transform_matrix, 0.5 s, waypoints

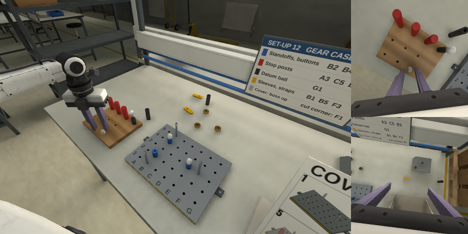R 438 -334 309, 28 -9 -95, -31 -95 0, 128. L 438 473 56, 0 0 -100, 37 -93 0, 35. Base. Camera 148 31 501, 69 27 -67, 37 -93 0
right matrix: 0.909 -0.308 0.282 0.438 -0.294 -0.951 -0.093 -0.334 0.297 0.002 -0.955 0.309; gripper: 0.128
left matrix: 0.928 0.373 0.000 0.438 0.373 -0.928 0.001 0.473 0.000 -0.001 -1.000 0.056; gripper: 0.035
base: 0.000 0.000 0.000

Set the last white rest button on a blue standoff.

left matrix: 0.928 0.373 0.000 0.438 0.373 -0.928 0.001 0.472 0.000 -0.001 -1.000 0.032
